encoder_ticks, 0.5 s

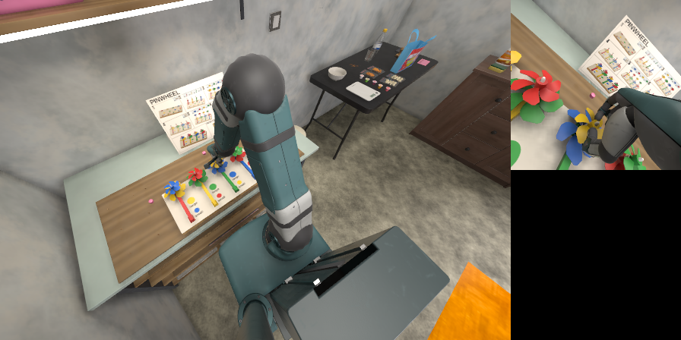R joints -6 22 133 -12 0, 518 59 82, 0 0 -100, 100 10 0, 8, tips 18 30 107, 18 62 108, 6 45 63. Torso joints 613. Base. Camera 1 138 752, 48 -27 -84, -49 -87 0
1985,2303,3557,1910,2048,8,18,30,107,18,62,108,6,45,63,613,0,0,2048

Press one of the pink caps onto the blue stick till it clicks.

2015,2290,3510,1971,2050,12,18,28,107,18,66,108,6,43,70,613,0,0,2048
